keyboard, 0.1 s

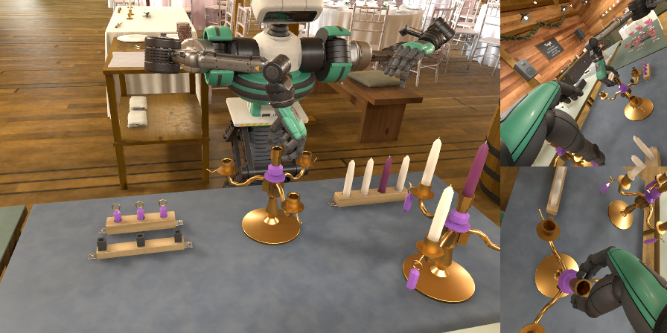R 92 471 934, -40 91 8, 90 41 -17, 28, tips 16 24 124, 24 66 125, 6 67 125, -10 42 56, -22 42 51. L 431 323 1130, -37 86 -34, 63 50 59, 96, tips 15 12 123, 21 -106 124, 4 -106 125, -13 -107 122, -28 -104 102. Base. Camera 716, 2 49 87, 100 -4 0

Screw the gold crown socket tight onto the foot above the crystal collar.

R> e13 x15
